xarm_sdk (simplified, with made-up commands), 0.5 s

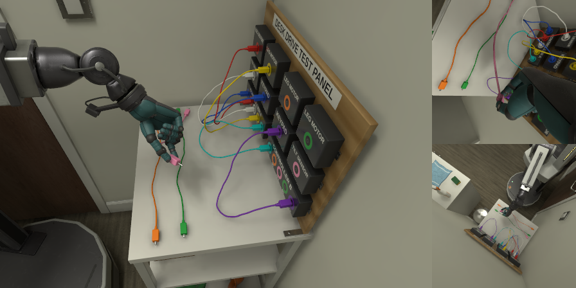R 616 179 202, 49 -66 -56, 41 75 -52, 0, tips 15 35 122, 16 62 122, 7 32 70, -8 28 64, -17 31 57. Base. Camera 758 -191 644, -7 69 -72, 99 13 2
arm.set_servo_cartesian([616.0, 178.7, 202.3, -137.2, 39.7, -178.0])
arm.set_gripper_position(0)
arm.move_thumb(14.7, 35.0, 121.8)
arm.move_index(16.2, 61.6, 122.2)
arm.move_middle(6.9, 32.1, 70.5)
arm.move_ring(-8.2, 28.2, 64.4)
arm.move_little(-17.0, 30.9, 56.7)
base.move(0.0, 0.0, 0.0)

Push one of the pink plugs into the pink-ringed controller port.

arm.set_servo_cartesian([701.6, 195.0, 207.3, -133.6, 39.0, -153.9])
arm.move_thumb(16.2, 49.2, 116.6)
arm.move_index(17.9, 49.6, 119.1)
arm.move_middle(6.9, 32.0, 70.2)
arm.move_ring(-8.7, 28.4, 62.4)
arm.move_little(-16.3, 31.0, 57.7)
base.move(0.1, 0.2, 0.0)
